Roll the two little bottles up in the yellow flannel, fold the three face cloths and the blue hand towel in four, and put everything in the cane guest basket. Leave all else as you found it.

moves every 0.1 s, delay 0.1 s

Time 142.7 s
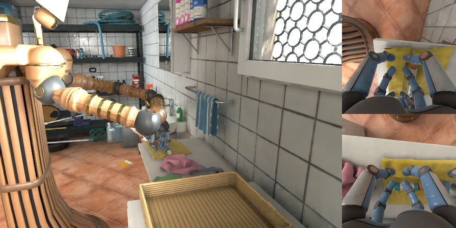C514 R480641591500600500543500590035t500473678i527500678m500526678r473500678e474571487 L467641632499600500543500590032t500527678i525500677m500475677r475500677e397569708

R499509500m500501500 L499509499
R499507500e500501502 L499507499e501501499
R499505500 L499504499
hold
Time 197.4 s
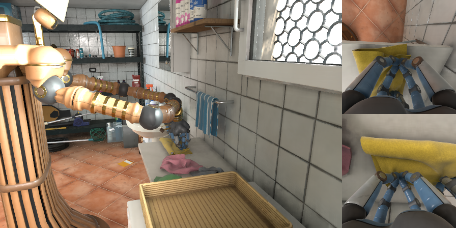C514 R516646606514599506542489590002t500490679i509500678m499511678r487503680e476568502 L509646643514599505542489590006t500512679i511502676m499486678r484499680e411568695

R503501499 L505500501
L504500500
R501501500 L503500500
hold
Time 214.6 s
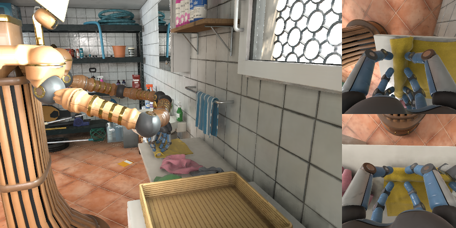C514 R479641592482598495548513587052t500464679i536500678m500536679r465500678e474573493 L469641628481598495548514587052t500535679i536500679m500464679r464500679e404572701

R503504501498500507500e501500510 L503503501498500507500e510498491
R502503501498500507500 L502503500499500507500
R500501500499500505500 L500502500499500505500
R499501499499500504500 L498501499499500505500
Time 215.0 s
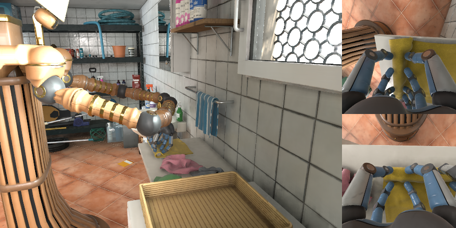C514 R480643593472596493546520586052t500464679i536500678m500536679r465500678e474574496 L470643628472596493547520586052t500535679i536500679m500464679r464500679e407572698

R500500500498500505500 L500500499499500505500
R502501501498500506500 L502501500498500506500
R503501501499500507500 L503502501498500507500e510497490
R503501501499500506500 L503502501499500506500e513491490
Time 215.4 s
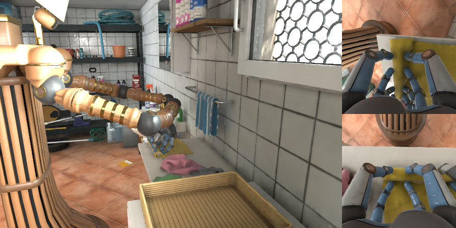C514 R480643593465593491545525586052t500464679i536500678m500536679r465500678e474574499 L470643628464593490545526586052t500535679i536500679m500464679r464500679e409572695

R503501500498500506500 L503501501499500506500
R502502500498500506500 L503501500498500506500e511494489
R501501500 L501501500
hold
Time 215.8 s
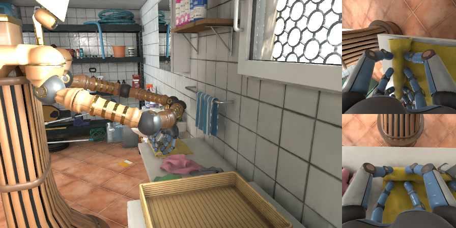C514 R482644593456589489542532585052t500464679i536500678m500536679r465500678e474575504 L472644629456589488542532585052t500535679i536500679m500464679r465500679e414569691

R499499500500500500500i500500501r499500501
Lt500501499r499500499
R499500500m500500499
Rr499500500 Lm500501500
hold
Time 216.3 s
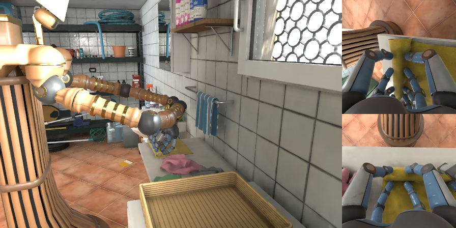C514 R481644593456589489542532585052t500464679i536500679m500535679r465500679e474575504 L472644629456589488542532585052t500536678i536500679m500464679r464500678e414569691

Rt500501500i498500499r500501500 L499499500500500501500t500499501r500500501
R499500500499500501500t500503499i494500498m500496499r505500499e502494505 L499500499t500498499i495500498m500506498r503500499
R498501500499500502500t500506498i489500496m500491497r510500497e504490507 L499501498500500502500t500495498i490500496m500510496r509500497
R498500500499500503500e503491508 L498500498499500503500t500495498i490500497m500510496
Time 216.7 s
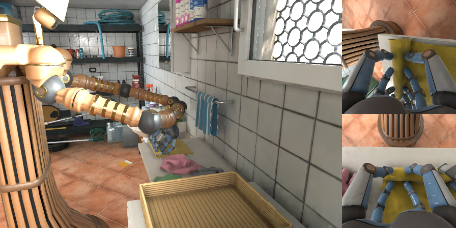C514 R481644593454588488541533585046t500467678i532500678m500532677r469500678e475573505 L472644628454588488541533585047t500533677i532500677m501467678r467500677e415569690

R499500500499500503500t500504499e502494509 L499500499499500503500
R499500500500500503500i494501498m500495498r504500498 L499500500499500503500e507495494
Rt500502500m500495499r503500499 Lt500498500m499504499r505499499e506493496
Ri494501498
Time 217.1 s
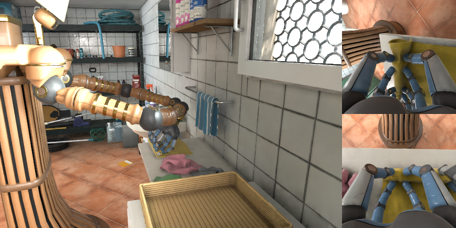C514 R481644594451586487540535585039t500470677i529499677m500529676r474500676e476572506 L472644628451586487540536584040t500531677i528499677m501471676r469501677e417567689

Rt500502499 Li496501499m499504499
R499500499t500502499m500495498r502500499 Lt500497499m499505499r506499498
R499500499499500500500t500501500i496501499m500496499r501500500 Li495501499
Li495501498m499506498
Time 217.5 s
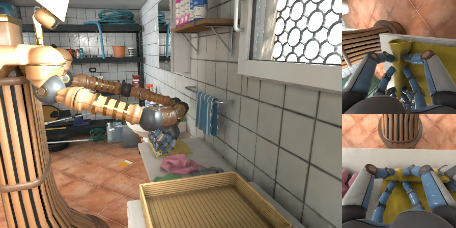C514 R481644594451586487540536585038t500472677i528499677m499529677r475500676e476571507 L472644628451586487540536584039t500530677i527499677m501472677r470500677e417567689

Rm501497499 Lt500497499
R500500499t500499500i497501499m501498499r499500501 L499500500t500498499i496502498m499505498
R501500499t500498501i500501500m500501500r496500502 L500500501t500501500i501502500m499501499r502500499
R503499499t500495501i504501501m500504501r493500502 L502499502t500504501i505502501m499496501r497500501
R505498500500500499500t500495501i505501501m500505501r492500502 L504498502501500499500t500504502i507502502m499494502r496500502
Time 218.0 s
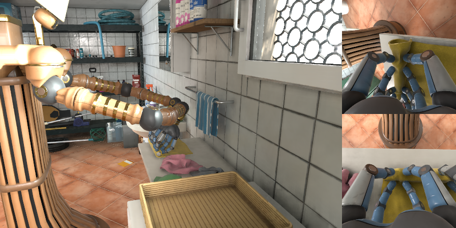C514 R481644594451586487540536584040t500470677i530499678m500529677r473500677e476571507 L472644628451586487540536584039t500530677i528498677m501471677r470501677e417567689

R505498501t500496501i504501501m500505501 L505498502t500504502i507502502m499495502r495499502
R505498502501500498500t500498501i503501501m500503501 L506498501501500499500t500502501m499496501r497499501
R506497501 L506498501500500498500i503501501m498497500r499500500
R506497501500500498500i502502500 L506498501500500498500i500500501
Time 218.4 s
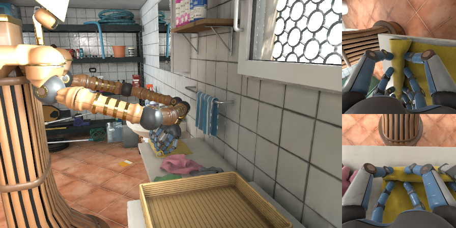C514 R484643594452587488540534585050t500465679i535499679m500534679r466500679e476570508 L475643629452587487540535585050t500534679i535500679m501465679r465500679e418566688

R505499502500500498500i501502500 L505498502501500498500i499500500m498499500
R505499502t500501500 L505499502
R506499501501500499500i500501500 L506499501m499500500
R506499501501500498500 L506499501500500498500m499501500
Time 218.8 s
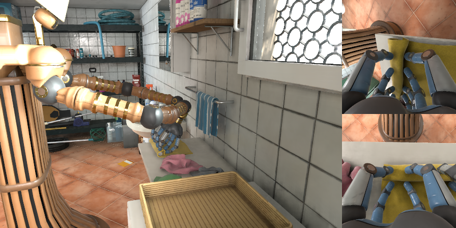C514 R487643595454588488541534585050t500465679i535500679m500535679r466500679e476569509 L477643630453588488541534585051t500535679i535500679m500464679r466500679e419566687

R506500501i499501500 L506499501
R505500502500500498500 L505500502501500498500
R504500502 L504500501m499502500
Ri499501500 L502500500
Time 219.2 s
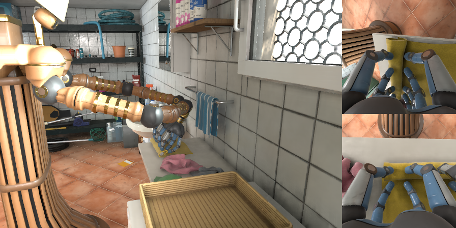C514 R490643596456589488542532585049t500466679i535500679m500535679r466500679e476569511 L481643631455589488542533585051t500535679i535500679m500464679r466500679e420565686

hold
Ri499500500 L499500500m499502500
R499499499 Li499500499
R500499500501500498500 L500500500501500498500m498502500
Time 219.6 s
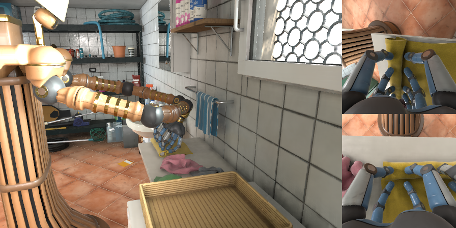C514 R491643596456589488542532585049t500466679i535500679m500535679r466500679e476569510 L481643631455589488542532585050t500535679i534500679m501465679r466500679e420565686

R502499501501500496500 L502500501501500495500
R504499501502500494500e502494497 L503499501502500493500i501500501e498495505
R504499501502501493500 L504499501502500493500i501500501
R504498500502501492500 L504498501502500493500
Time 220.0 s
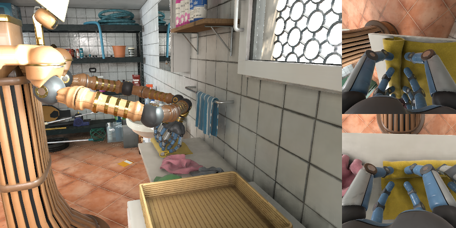C514 R492643597462592490544527586049t500466679i534500679m500535679r466500679e477567508 L483643631462592490544528585048t500535679i534500679m499466679r466500679e419563688

R504499500502500492500 L504499501502500493500m501500500
R504499501502500493500 L504499501502500493500m501499500
R504499501502500493500 L503499501502500493500
R504499501502500493500 L503499501502500492500
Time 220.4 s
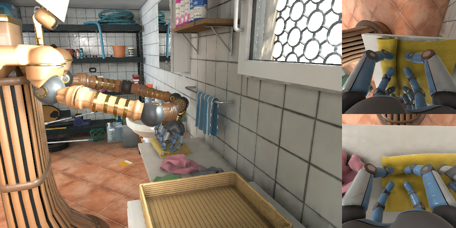C514 R495643597471595492547521586049t500466679i534500679m500535679r466500679e477566505 L485643632470595493547521586048t500535679i535500679m499467679r466500679e417562691

R503499501502500493500 L503499501502500493500
R503499501502500493500 L504499501502500493500
R503499500502500493500 L504500501502500493500e497497504
R502500500502500494500 L502500501501500494500e497497504
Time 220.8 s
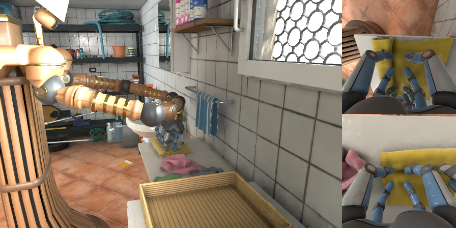C514 R497643598483598496548512587049t500466679i534500679m500535679r466500679e477565501 L488643633482598496549512586049t500535679i535500679m500466679r466500679e414561694

hold
R500499500 L499499500500500499500
R500499500
hold
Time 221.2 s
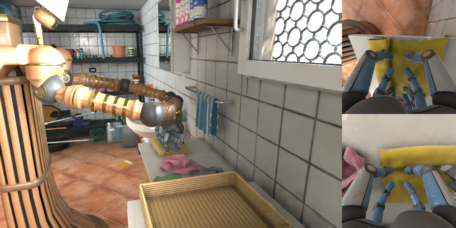C514 R498643598486599497549509587049t500466679i534500679m500535679r466500679e477564500 L488643633486599497549510587049t500535679i535500679m500466679r466500679e413560695

L499499499
R498495499500500499500t500505500i495500500m500495500r504500500 L499494499500500498500t500495500i494500500m500506500r505500500
R497485499501500496500t500511500i489500500m500489500r510500500 L497485499501500496500t500489500i489500500m500511500r511500500
R493479498502500493500t500506500i495500500m500494500r505500500 L493479498502500494500t500497499i496500499m500504499r504500499
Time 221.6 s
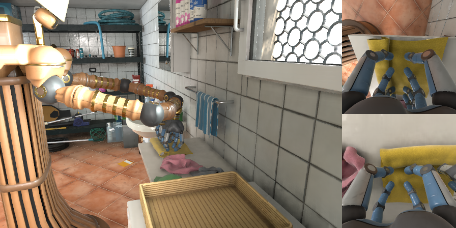C514 R498642598488599497549509587044t500469679i532500679m500533679r468500679e477563499 L489641633488599497549509587044t500532679i532500679m500468679r468500679e412559697

R486482496502500492500t500505498i493500497m500493497r507500497e501490487 L486481495502500493500t500492497i489500495m500511495r511500495
R479488495502500493500t500502500i498500500m500498500r502500500e500494487 L479488493502500492500t500496500i495500500m500505500r504500500
R473494494502500493500t500503501i496500501m500496501r503500501e499498487 L473494491502500493500t500497501i497500501m500502501r502500501
R470499493502500493500t500502501i498500501e498502487 L469498490502500493500t500499501i500500502m500500502r500500502e486500513
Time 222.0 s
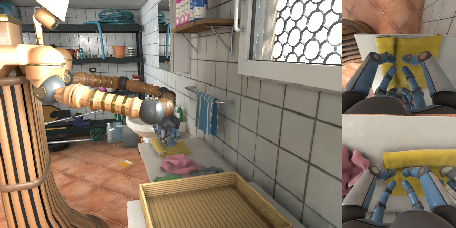C514 R492635596500600500550500587030t500476678i525500678m500525678r475500678e477560492 L482635631499600500550500587026t500523678i523500678m500478678r477500678e407557703

R467500493502500494500t500502499i497500499m500497499r503500499e497503488 L467500489502500493500t500496498i495500497m500506497r505500497e487500512
R467500492502500494500t500501500i499500500m500499500r502500500 L467500489501500494500t500499500i499500500m500501500r501500500
R470499493502500493500 L470499490501500494500t500498499i496500498m500504498r504500498
R476502494501500493500 L475502492502500494500t500494497i490500495m500509495r509500496
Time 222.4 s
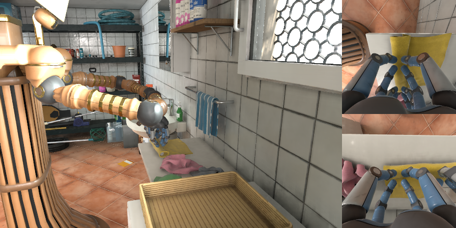C514 R478635593511599504549491587025t500478679i522500679m500523679r477500679e476561486 L469635626510599503549492587022t500522678i521500678m500480678r479500677e400557709

R483508496501500494500 L483508494502500493500t500489494i484500491m500516491r516500491
R491514498502500494500 L491514497502500493500t500492496i488500494m500512494r511500494
R497519500502500493500e498509500 L497519499502500494500t500507504i510500506m500490506r491500506
R502516501501500494500e499506503 L502517500501500495500
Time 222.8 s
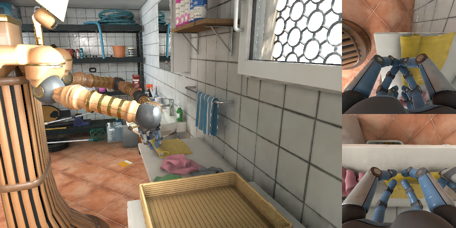C514 R473639592521598506548484586025t500478679i522500679m500523679r477500679e475564486 L463639625521598506548484586005t500514674i511501673m500489673r488501673e397561710

R506507501e500502502 L506507501r491499505
R508499502e501498500 L507498503501500499500
R508496502 L508496502r497499501
R507496502 L508496501
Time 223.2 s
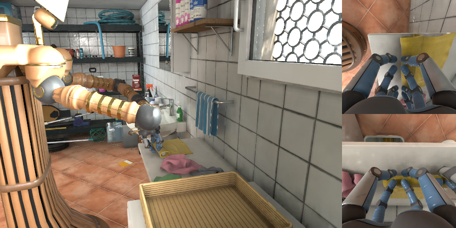C514 R476642593525597507547482586025t500478679i522500679m500522679r477500679e476564486 L466642625524597507547481586023t500522678i521500679m500479679r479500678e398562710

R508496502 L508496502t500501501
R508496502 L508497502
R508497502m500501500 L508497502
R508498502 L508497502r499500500
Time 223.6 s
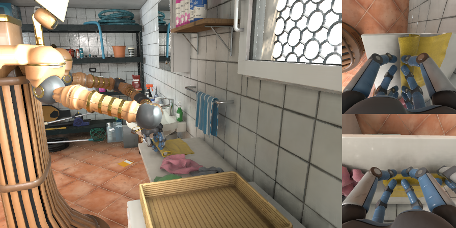C514 R479641594525597507547482586025t500478679i522500679m500522679r477500679e476563487 L470641626524597508547481586024t500522679i521500679m500478679r478500679e399561709

R509498502 L508498502e503496499
R509498502 L508499502
R508499501 L509499502r499501501
R508499501 L509499502t500500499
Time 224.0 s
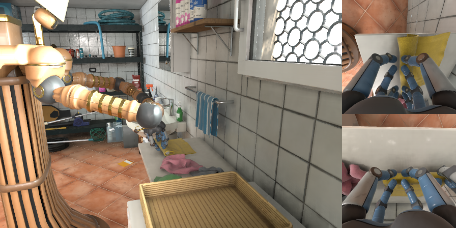C514 R483640595524597507547482586025t500478679i522500679m500522679r477500679e476562487 L474640627524597507547482586024t500522679i522500679m500478679r478500678e400559708

R509500502 L508500502
R507500502 L506500502
hold
Lt500500501
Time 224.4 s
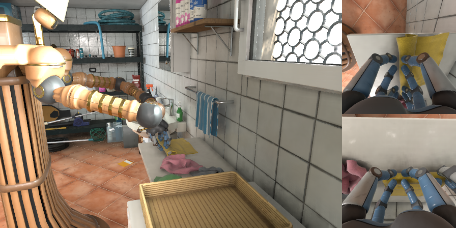C514 R487640596524597507547482586025t500478679i522500679m500522679r477500679e476562488 L477640629524597507547482586024t500522678i522500679m500478679r478500679e401559708

hold
Lr499500500
Rm499501501
hold
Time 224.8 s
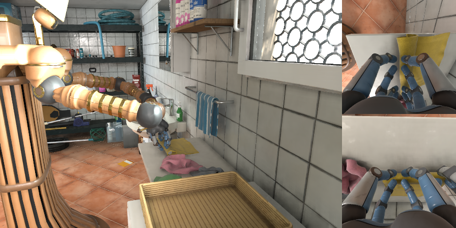C514 R487640596525597507547482586025t500478679i522500679m500522679r477500679e476562488 L477640628524597507547481586024t500522679i522500679m500478679r478500679e401559708

R500499500 L500499499
R501497500500500502500 L501497500499500502500
R503496501499500504500m500501500e502495503 L503496501498500505500
R507497502498500506500 L507497502498500506500
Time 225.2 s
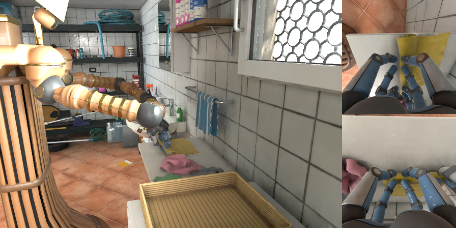C514 R487640596524597507548482586025t500478679i522500679m500522679r477500679e476562488 L477640628523597507548483586024t500522679i522500679m500478679r477500679e401559708

R509498502498500506500 L509498502499500506500r501500500
R506501502499500506500 L507501501499500505500
R503503501499500505500 L504503501499500504500
R503503501499500505500 L504502501498500505500
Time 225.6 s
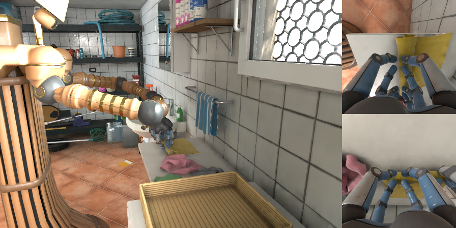C514 R490640597514599504549490587025t500478679i522500679m500522678r478500679e477561491 L480640629514599504549490587024t500522679i522500679m500478679r479500678e404559705

R505502501499500506500m500501501 L505501501498500506500r498500501
R506501501498500506500 L506502502499500506500t500501500
R506501501498500506500 L506502502499500506500r497500502
R506501501498500506500m499503502 L505502501498500507500r496501502
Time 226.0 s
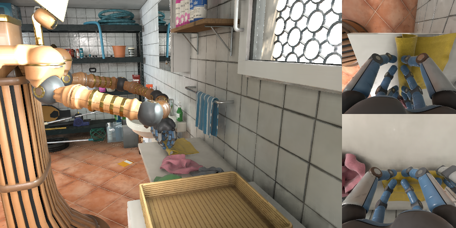C514 R492640598506600502550495587023t500478679i522500679m501521678r479500678e477562493 L482640630506600502550495587023t500521679i522500679m500478679r480499678e406559703

R505502501498500506500 L505502501498500507500e510500490
R505502501498500506500 L505502502499500507500r495501502e510499490
R505502500498500507500r498501501 L504502502499500506500t500501500r495500503e510500490
R505503500498500507500m499504502 L504503501499500506500r495500503
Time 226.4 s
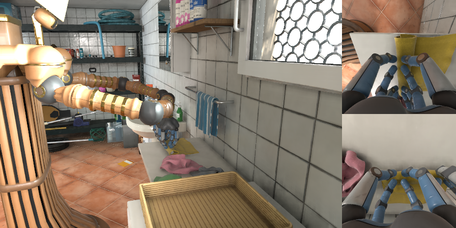C514 R495640599496600500550502587024t500478679i522500679m501521678r479500678e478562497 L485639630495600499550503587024t500522679i522500679m500478679r480500678e411558699

R505503501498500506500 L504503501499500507500
R505503501498500506500m498504502 L504503501499500507500r494500503
R503503500498500505500 L503503501499500505500t500501501
R500503499498500503500r497500501 L501503501499500503500r493500504
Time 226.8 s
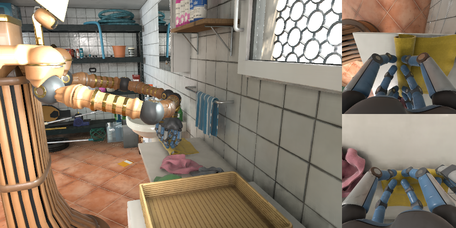C514 R497640599486599497549509587024t500478679i522500679m500522678r479500678e478562501 L487639631486599497549510587025t500523678i522500679m500478679r480500678e414558695

Lr492501504
Rm499504503
L498503499r491501504
R499503499
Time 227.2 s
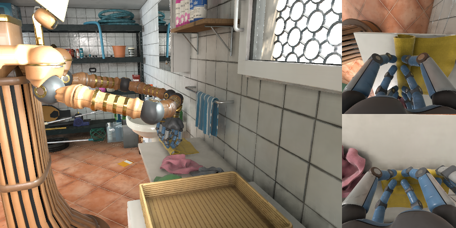C514 R497640599485599497549510587024t500478679i522500679m500522679r477500679e478562502 L487639631485599496549511586025t500523679i522500679m500478679r480500678e414558695

Rr498500501 Lt500499500r490500505
R498503498m500505502 L498503499
R495503497e500499500 L495503498
R491503496r499500502 L491503498r489500505
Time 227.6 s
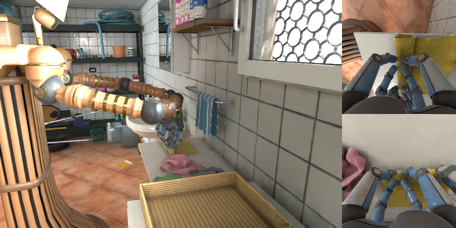C514 R497640599485599497549510587025t500478679i522500679m499522679r477500679e478562501 L487639631485599496549511586024t500522679i522500679m500478679r479500678e414558696

R488503495 L487503497
R485503495r499500501 L485504496
R483504495 L483504495
R482505495r498500501 L482504495t500501500r489501505
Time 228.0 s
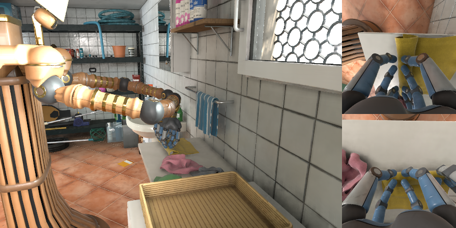C514 R492639598485599497549510587024t500478679i522500679m500521678r478500679e478562499 L482639630485599496549511586023t500521679i522500679m500478679r479499678e411559698

R482504495 L482504495e496501504
R482502494m499507503 L482503495
R482501494e499502494 L482502495r490502504
R482501495e499501495 L482501495
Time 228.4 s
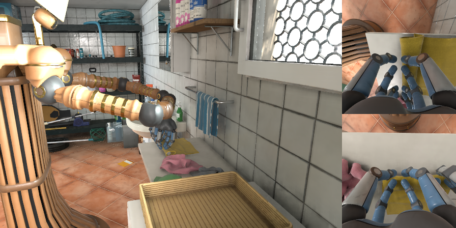C514 R485640596485599496549511586026t500478679i522500679m500523679r478500680e477564496 L476640628485599496549511586024t500522679i522500679m500478679r475499681e409559700

R482500495r500500499e499502496 L482500495r497501501
R483500495m500499500r501500499e499502497 L483500495r503500498
R485499496m500496498 L485500496r508499496
R488499497 L488499496r508499496
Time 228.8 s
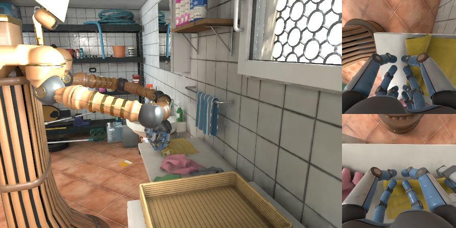C514 R477640594485599496549511587029t500478679i522500679m500526681r477500679e477564493 L468640626485599496549511587024t500522679i522500679m500478679r471501682e406560703

R491500497m500497499 L491500497
R494500498 L494500499
Rm500499500
Lr501500500
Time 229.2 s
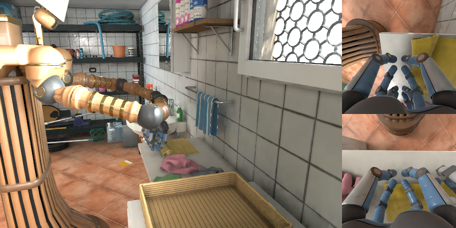C514 R474640593485599496549511586026t500478679i522500679m500523679r478500679e476565492 L464640625485599496549511586024t500522679i522500679m500478679r477500679e405561704

L499499499
hold
hold
R500492500502500495500 L500493500502500496500
R501486500503500491500 L501487500503500491500
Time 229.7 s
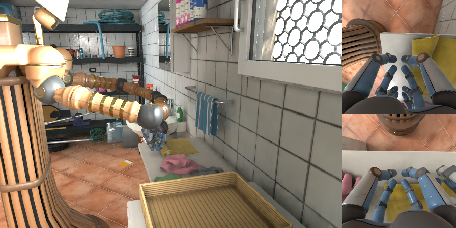C514 R474640593485599496549510587025t500478679i522500679m500523679r478500679e476564491 L464640625485599496549511587024t500522679i522500679m500478679r478500679e405560704

R506486501503500490500 L505486501503500489500
R513491503503500490500 L512490503502500489500
R520496505503500489500 L519496505502500490500
R522501506502500489500e502494502 L521501506503500490500e502496499
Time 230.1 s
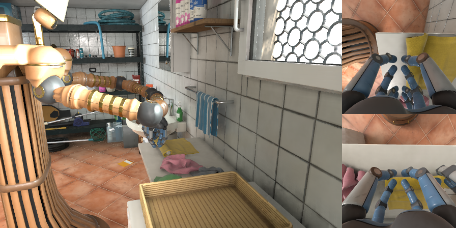C514 R479635594501600501550499587025t500478679i522500679m500523679r478500679e477560489 L469635626501600500550499587024t500522679i522500679m500478679r478500679e403557706

R517506505503500489500e501496502 L517506504503500489500
R511509503503500490500e499503498 L510509502503500490500
R504510501502500494500e499505500 L504510501502500493500
R501509500e499506501 L501509500
